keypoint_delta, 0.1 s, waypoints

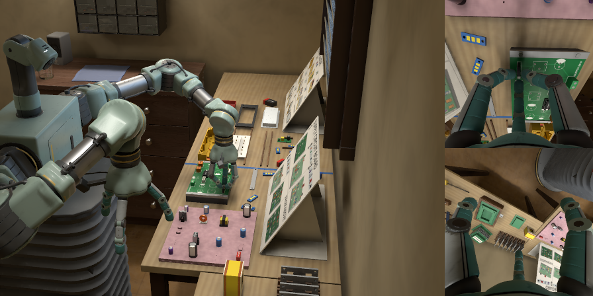R -193 666 953, 0 100 0, 14 0 99, 142, tips 0 -82 147, 71 41 147, -71 41 147. L 2 941 1578, 0 100 -4, -92 -2 -39, 12, tips 0 14 146, 12 -7 147, -12 -7 147. Base. Camera 984, 0 46 89, 100 0 0

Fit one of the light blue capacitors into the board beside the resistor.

R500500500499500499499500499 L500480490490500496510500504t500506500i505497500m495497500 B500500500
